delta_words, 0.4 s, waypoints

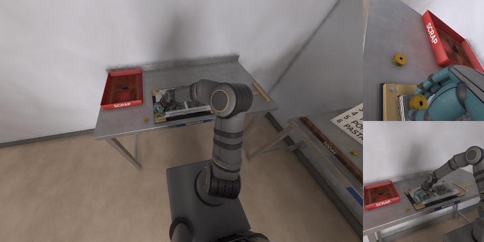R -135 591 482, 0 100 0, -84 1 54, 19, tips 12 23 104, 20 54 105, 6 57 105. Base. Head -12 54. Camera 630, 0 81 58, 100 0 0

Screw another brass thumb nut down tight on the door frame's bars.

R right 1 away 1 cw 5 close 15t502511497i499494499m500494498 B500500500 E500500
